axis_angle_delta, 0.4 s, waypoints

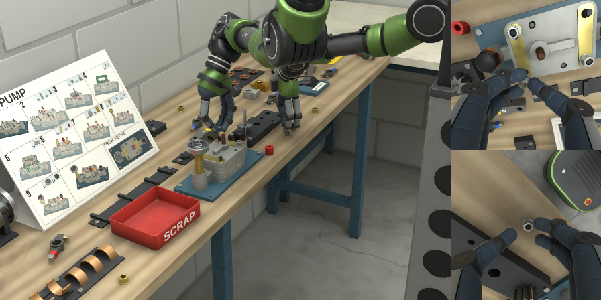R 391 -259 835, -3 3 -100, -74 67 4, 20, tips 0 -19 145, 12 18 147, -12 18 146. L 473 -35 907, -2 -5 -100, 33 94 -5, 1, tips 0 10 145, 12 -8 146, -12 -9 147. Base. Camera -284 1150 1578, 47 -75 -47, -86 -51 -3

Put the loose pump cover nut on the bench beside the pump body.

right position: -0.1 0.0 0.0; gripper: 2.0; thumb: 0.0 0.0 0.0; index: 0.0 0.1 0.0; middle: 0.0 0.1 0.0
left position: -4.1 1.0 2.0; gripper: 0.0; thumb: 0.0 -0.5 -0.2; index: 0.0 0.4 -0.2; middle: 0.0 0.6 -0.2
base: -0.1 0.0 0.0
